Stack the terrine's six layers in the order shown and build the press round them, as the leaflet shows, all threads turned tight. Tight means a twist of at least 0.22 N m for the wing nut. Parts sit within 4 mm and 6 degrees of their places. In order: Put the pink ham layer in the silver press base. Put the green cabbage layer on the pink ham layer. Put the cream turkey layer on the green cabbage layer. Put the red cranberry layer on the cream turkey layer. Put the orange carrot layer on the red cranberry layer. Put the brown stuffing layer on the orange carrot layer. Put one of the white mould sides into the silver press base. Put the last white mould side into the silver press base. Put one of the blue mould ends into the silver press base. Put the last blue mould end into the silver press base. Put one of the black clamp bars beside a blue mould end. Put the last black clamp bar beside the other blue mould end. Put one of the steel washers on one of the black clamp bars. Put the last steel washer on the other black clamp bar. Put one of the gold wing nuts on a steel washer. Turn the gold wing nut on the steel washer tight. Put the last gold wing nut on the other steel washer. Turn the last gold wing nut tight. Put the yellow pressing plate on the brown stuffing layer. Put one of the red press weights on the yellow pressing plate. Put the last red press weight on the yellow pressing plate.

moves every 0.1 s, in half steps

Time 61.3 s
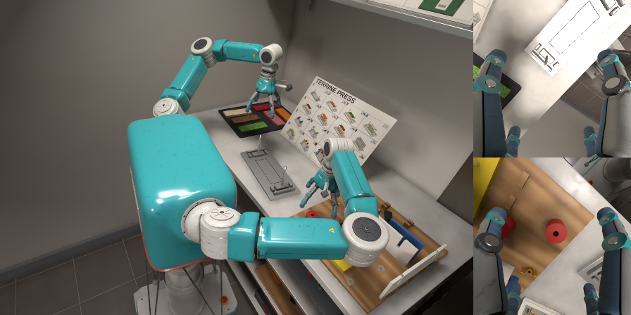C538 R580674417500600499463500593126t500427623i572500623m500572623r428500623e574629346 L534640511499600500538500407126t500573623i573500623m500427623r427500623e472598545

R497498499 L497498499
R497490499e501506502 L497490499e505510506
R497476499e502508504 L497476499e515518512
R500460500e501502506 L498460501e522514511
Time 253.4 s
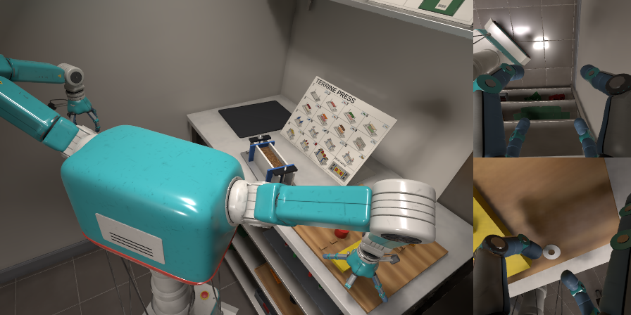C538 R598700362500600500431500427034t500476611i595500610m500524611r404500609e572587330 L358661492500600499405501530089t500551623i551500623m500449623r449500623e329583430

hold
hold
hold
hold
hold
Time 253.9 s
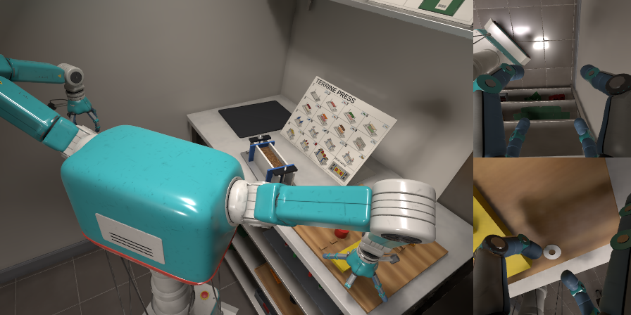C538 R598699362500600500431500427034t500476611i595500610m500524611r404500609e572587330 L358661492500600499405501530089t500551623i551500623m500449623r449500623e329583430

R502498499
hold
R500498500
hold
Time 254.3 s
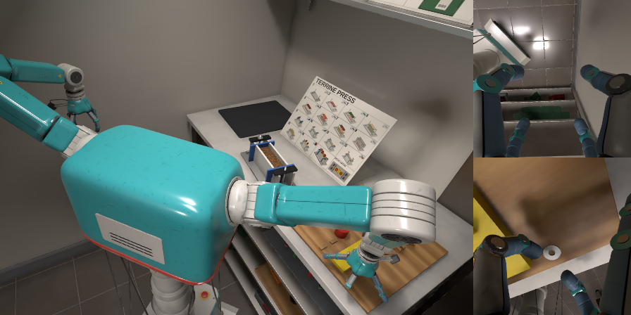C538 R598699362500600500431500427034t500476611i595500610m500524611r404500609e572587330 L358661492500600499405501530089t500551623i551500623m500449623r449500623e329583430

hold
R500506500501500497500
R497518499500498496500
R497524499
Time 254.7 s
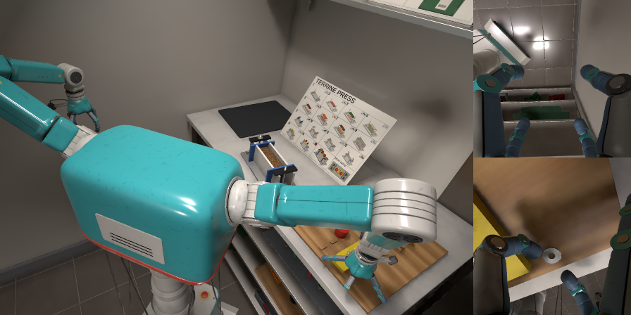C538 R598702362502600500432501427034t500476611i595500610m500524611r404500609e573587331 L358661492500600499405501530089t500551623i551500623m500449623r449500623e329583430

R498522501
R500514500
hold
hold
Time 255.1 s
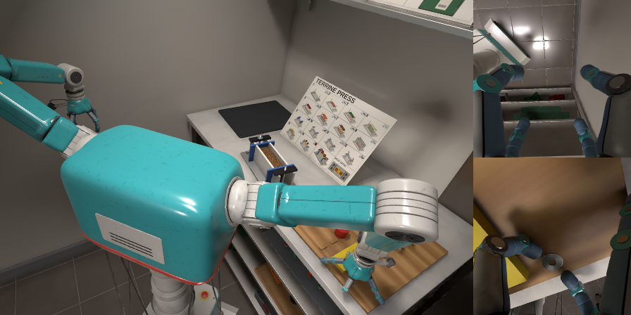C538 R598705362502600500432501427034t500476611i595500610m500524610r404500609e575589333 L358661492500600499405501530089t500551623i551500623m500449623r449500623e329583430

Rm500500501
hold
hold
hold
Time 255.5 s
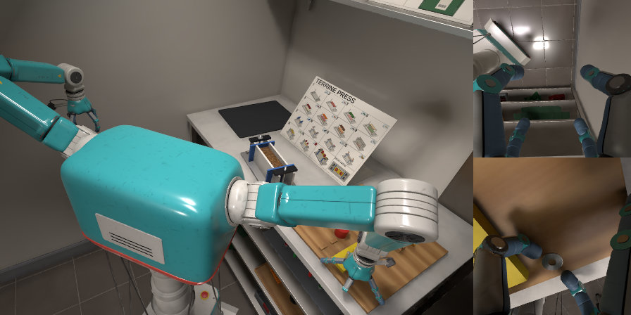C538 R598705362502600500432501427034t500476611i595500610m500524611r404500609e575589333 L358661492500600499405501530089t500551623i551500623m500449623r449500623e329583430

Rm500500501
hold
R500500500
Rt500503501i501500499m500497501
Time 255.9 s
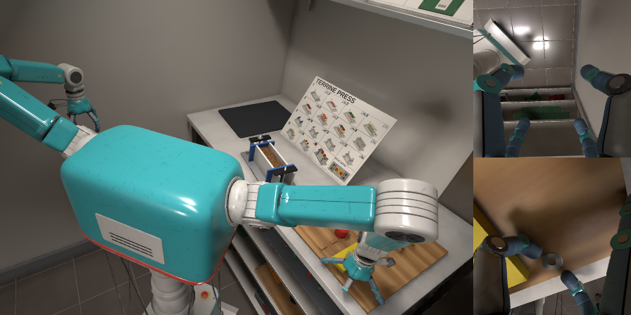C538 R598705362502600500432501427034t500476611i595500610m500524611r404500609e575589333 L358661492500600499405501530089t500551623i551500623m500449623r449500623e329583430

Rt500505500m500495500
hold
Rt500504500m500495500
Rt500503500m500495500
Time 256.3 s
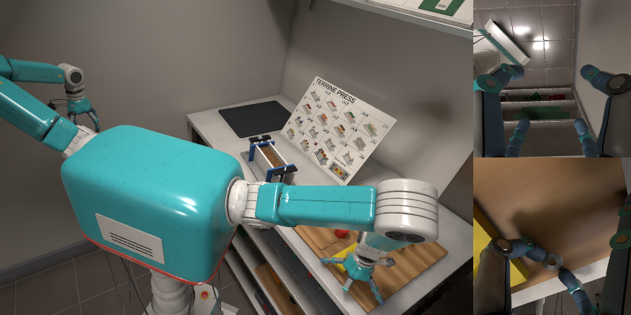C538 R598705362502600500432501427024t500481611i595500610m500519611r404500609e575589333 L358661492500600499405501530089t500551623i551500623m500449623r449500623e329583430

Rt500503500
Rt500504500m500495500
Rt500504500m500496500
Rt500504500m500496500
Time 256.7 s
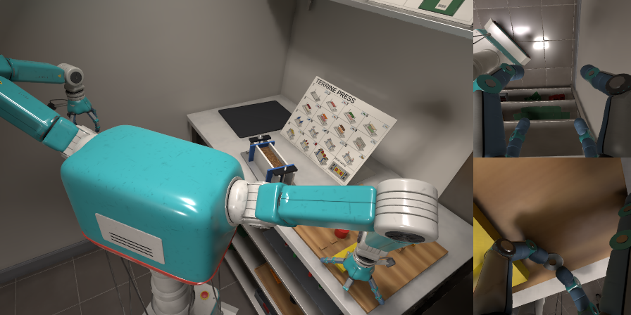C538 R598705362502600500432501427017t500484611i595500610m500515611r404500609e575589333 L358661492500600499405501530089t500551623i551500623m500449623r449500623e329583430

Rt500500499m500499499
Rt500502498i499500500m500495497r503500502
R499500498i497500503r505500504
Rt500503498i495500504m500494497r505500504
Ri496500503r505500504
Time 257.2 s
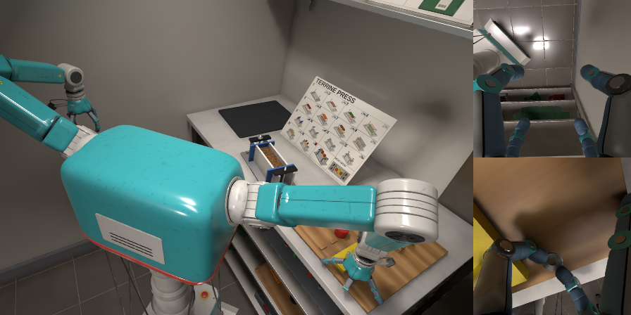C538 R598705362502600500432501427017t500484611i592500612m500515611r407500611e575589333 L358661492500600499405501530089t500551623i551500623m500449623r449500623e329583430

Ri496500503r505500504
Ri495500503r505500504
R502498499
Ri495500504m500495497r506500504
hold
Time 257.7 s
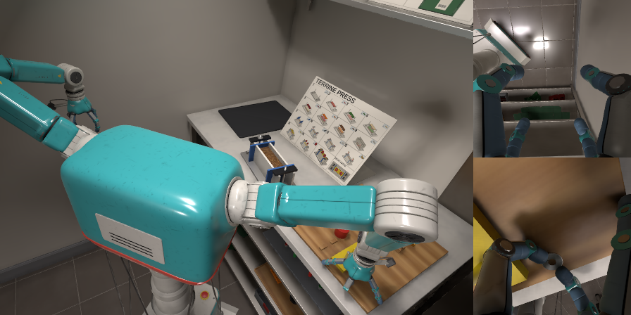C538 R598705362502600500432501426017t500484611i590500614m500515611r410500614e575589332 L358661492500600499405501530089t500551623i551500623m500449623r449500623e329583430

R500496500i494500504
R502484499i497500502r506500504
R503466501500502500500
R502446508i497500502r505500503
